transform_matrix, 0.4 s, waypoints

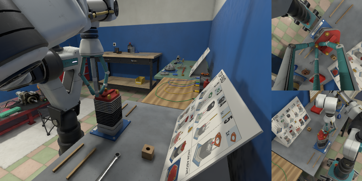R 268 -44 188, 0 0 -100, 99 15 0, 17, tips 0 -15 199, 13 7 199, -13 7 199. Camera 611 -451 392, -37 86 -36, 92 39 -2
matrix: -0.152 0.988 -0.001 0.268 0.988 0.152 0.001 -0.044 0.002 0.000 -1.000 0.188; gripper: 0.017; thumb: 0.000 -0.015 0.199; index: 0.013 0.007 0.199; middle: -0.013 0.007 0.199

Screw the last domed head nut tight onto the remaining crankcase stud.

matrix: -0.120 0.993 -0.001 0.268 0.993 0.120 0.002 -0.044 0.002 -0.001 -1.000 0.188; gripper: 0.013; thumb: 0.000 -0.012 0.199; index: 0.010 0.006 0.199; middle: -0.010 0.006 0.199
